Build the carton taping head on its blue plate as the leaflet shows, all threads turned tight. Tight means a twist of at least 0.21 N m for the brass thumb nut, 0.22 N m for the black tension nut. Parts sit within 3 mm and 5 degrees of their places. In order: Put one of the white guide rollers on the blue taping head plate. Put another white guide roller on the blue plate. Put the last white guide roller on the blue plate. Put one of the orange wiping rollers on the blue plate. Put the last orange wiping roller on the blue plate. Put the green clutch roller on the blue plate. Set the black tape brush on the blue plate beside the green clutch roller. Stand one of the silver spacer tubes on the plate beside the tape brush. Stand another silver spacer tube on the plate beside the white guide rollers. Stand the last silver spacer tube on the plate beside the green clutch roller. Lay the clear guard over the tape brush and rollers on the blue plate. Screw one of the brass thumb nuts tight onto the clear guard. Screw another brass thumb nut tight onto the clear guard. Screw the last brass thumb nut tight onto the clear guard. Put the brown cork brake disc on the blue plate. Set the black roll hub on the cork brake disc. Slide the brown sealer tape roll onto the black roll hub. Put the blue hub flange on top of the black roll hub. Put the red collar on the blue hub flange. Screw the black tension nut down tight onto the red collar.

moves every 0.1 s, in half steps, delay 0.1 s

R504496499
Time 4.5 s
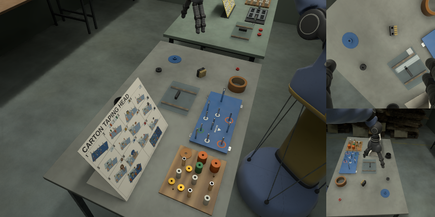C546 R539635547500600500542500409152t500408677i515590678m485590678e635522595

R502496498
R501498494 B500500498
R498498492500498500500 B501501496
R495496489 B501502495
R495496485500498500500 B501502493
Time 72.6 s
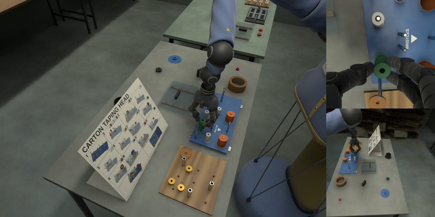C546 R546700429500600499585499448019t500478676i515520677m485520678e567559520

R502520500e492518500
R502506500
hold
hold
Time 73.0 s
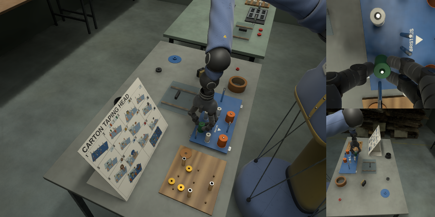C546 R546704429500600499585499448019t500478676i515519677m485520678e566561520

hold
R502498498t500505498i500497499m500495498
R502496498t500499500i500499500m500499500
R502486498t500499500i500502500m500502500
R502470502t500498500i500503500m500503500
R505446511t500497500i500504500m500504500
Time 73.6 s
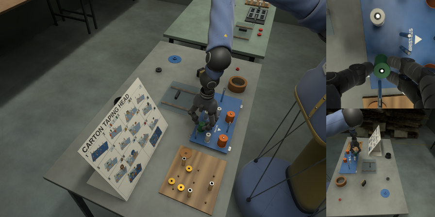C546 R546702429500600499585499448023t500476676i515521678m485523678e567559521

R506432527500496500500t500492500i500509500m500509500
R508444566500486500500t500486500i500515500m500516499e541458565
R514466599500474500500m500513500e550468587
R515482617500466500500t500492500e552482599
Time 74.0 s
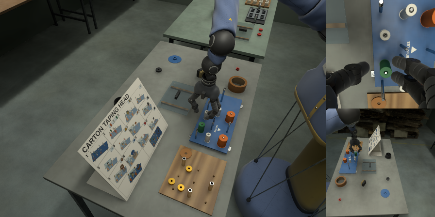C546 R548690443500600499590500457049t500464676i515534678m485536678e576550535

R514494620502460500500i500504500m500502500e552490599
R514498620502458500500e555494594
R515498617502460500500e559496592
R517496617502460500500e563498591
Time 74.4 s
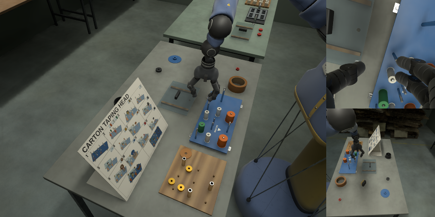C546 R551690470500600499599500487054t500461676i515538678m485538678e589548556

R516496619502458500500e566500588
R516498619502458500500e570504585
R516498619502458502500e573506582
R516498619502460502500e575510580
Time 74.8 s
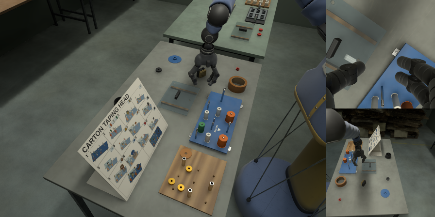C546 R554690497500600499598500519054t500461676i515538678m485538678e605548576

R514496620502460502500e576512576
R513496618502458500500e577516571
R515498615502460500500
R513504608502468502500e572556576
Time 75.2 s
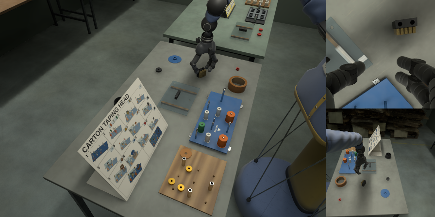C546 R557690524501600499588500548054t500461676i515538678m485538678e623552593

R511510596502476502500e565588582
R510520572502484500500e545590566
R506524546e524572542
R502520520e507550523
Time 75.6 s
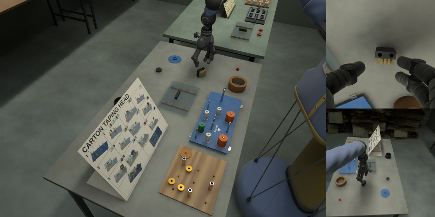C546 R559694541500600499581501559054t500461676i515538678m485538678e634569607

R501514504e501536512
R502506498502500502500e499522506
hold
hold
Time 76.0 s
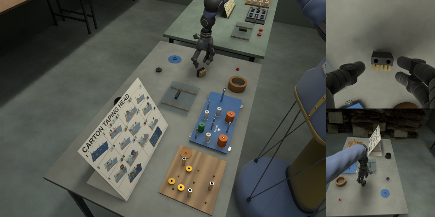C546 R559697541500600500581500559054t500461676i515538678m485538678e634573609

hold
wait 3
R499496496
hold
R502496498
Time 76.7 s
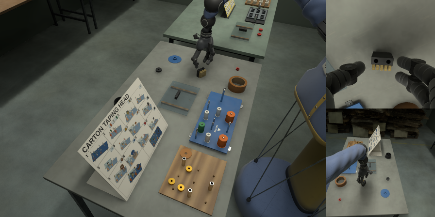C546 R559697541500600500581500559054t500461676i515538678m485538678e634573609

hold
hold
R505506497
R507516496e500528508
R509528496500502500500e499546513
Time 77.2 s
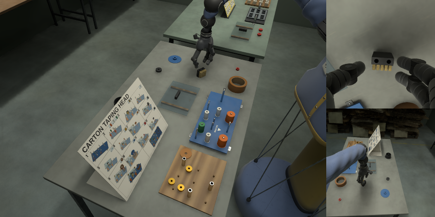C546 R559698541500600500581500559054t500461676i515538678m485538678e634575609

R509538496e496544511
R507538496
R503532497
R502522498
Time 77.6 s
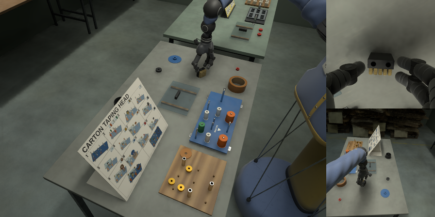C546 R560705541500600500582500558054t500461676i515538678m485538678e633581610

R502512498
hold
hold
hold
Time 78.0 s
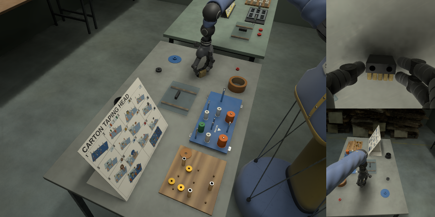C546 R561709541500600500581500558054t500461676i515538678m485538678e632582611

hold
R502498498t500502500i500497500m500497500
Rt500504500i500496500m500495500
hold
Rt500504500i500496500m500495500
Rt500499500i500500501m500495500
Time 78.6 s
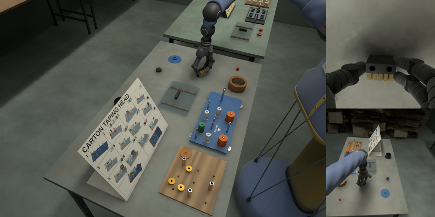C546 R561709541500600500581500558047t500464676i515535678m485533678e632582611

R502494498i500501500m500495500
R502484498t500503500i500498500m500499500
R502470498t500510499i500494499m500496499
R500446492t500515497i500490498m500493498
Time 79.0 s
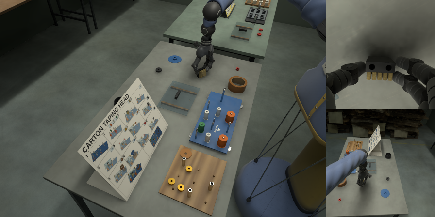C546 R561706541500600500581500558046t500465676i515534678m485532678e633582611

R502424479500496500500t500514496i500490497m500491497e504468491
R503416450502492500500t500514496i500488497m500488497e487452480
R503420420502488500500e466448466
R500436398500484500500e449448454
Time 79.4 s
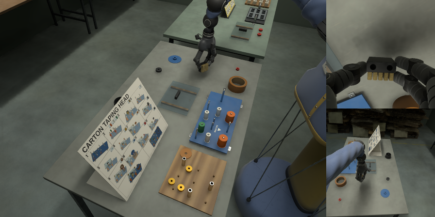C546 R561690531499600500578500562044t500466676i515534678m485532678e630572606

R502454387500480498500
R503468381500480498500
R504478378500482498500e424470435
R506486376498482498500e423472429
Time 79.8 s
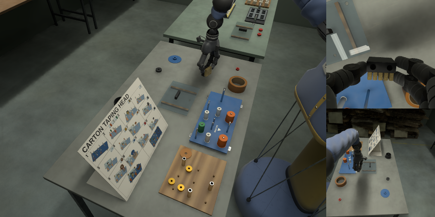C546 R561682506500600501569499573044t500466676i515534678m485531678e614562592

R504490376498480500500e424478424
R503494374498480500500e423482421
R503500374498482500500e424488414
R504500376498482500500e427490411
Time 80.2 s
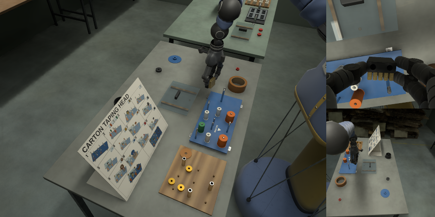C546 R561681479500600501557499582044t500466676i515534678m485531678e596556572

R504500376498480498500e431494409
R504502376498480498500e434496404
R502506379498482500500e440500403
R504506387498486500500e447504407
